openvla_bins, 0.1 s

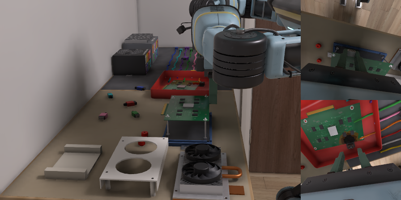R 189 -123 1440, 4 95 31, 31 -31 90, 39. L 172 -7 1077, 4 95 31, -15 31 -94, 21. Base. Camera 409, -4 -95 -31

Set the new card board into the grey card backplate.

128 128 128 128 128 128 91 128 135 131 128 128 128 22 128 128 128
